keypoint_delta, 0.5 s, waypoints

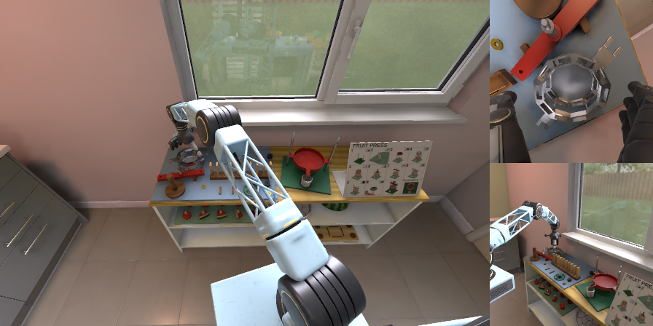R -332 812 856, 0 100 0, -82 0 58, 152, tips 0 -109 165, 30 105 168, 0 106 169, -30 105 169. Camera 919, 0 72 69, 100 0 0

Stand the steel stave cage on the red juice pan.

R499525500t500519510i500480510m500480510r500479509
